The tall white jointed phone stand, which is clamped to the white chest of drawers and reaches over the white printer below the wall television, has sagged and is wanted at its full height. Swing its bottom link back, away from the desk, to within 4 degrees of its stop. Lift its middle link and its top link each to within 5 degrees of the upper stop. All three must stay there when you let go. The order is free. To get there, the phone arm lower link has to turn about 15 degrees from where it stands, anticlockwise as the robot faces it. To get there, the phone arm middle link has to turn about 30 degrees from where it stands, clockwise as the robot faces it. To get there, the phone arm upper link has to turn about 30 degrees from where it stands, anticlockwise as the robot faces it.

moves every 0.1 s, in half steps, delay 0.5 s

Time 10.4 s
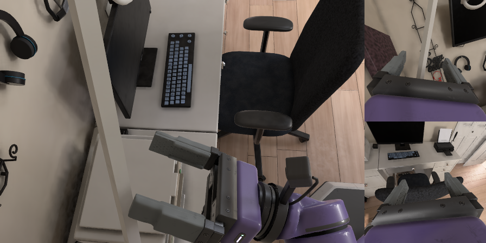C563 R642698456421546541530470591094e761699410 L483587275410466527508547588094e553686242

hold
hold
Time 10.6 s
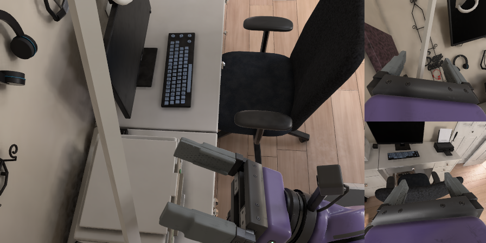C563 R642698456421546541530470591094e761699410 L489589274410466527508547588094e554688240

hold
hold
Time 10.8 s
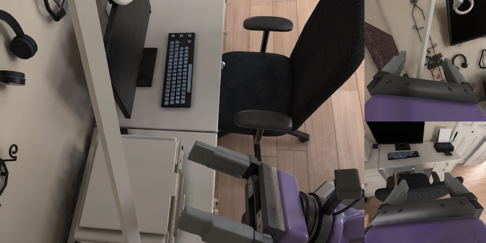C563 R642698456421546541530470591094e761699410 L492589273410467527509547588094e554689240

hold
hold
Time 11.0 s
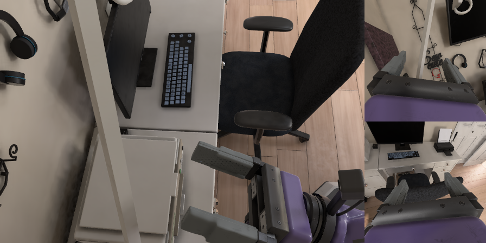C563 R642698457421546541530470591094e761699410 L492589273410467527509547588094e554689240

hold
hold
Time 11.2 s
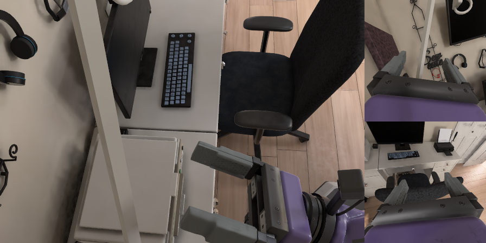C563 R641698457421546541530470591094e761699410 L492589273410467527509547588094e554688240

hold
hold
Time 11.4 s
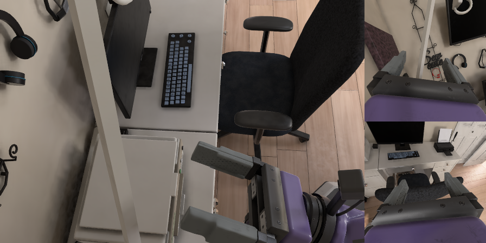C563 R642698456421546541530470591094e761699410 L492589273410467527509547588094e554688240

hold
hold
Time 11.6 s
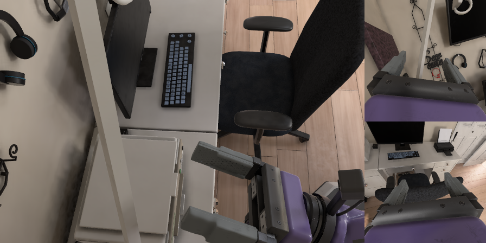C563 R641698457421546541530470591094e761699410 L492589273410467527509547588094e554688240

done
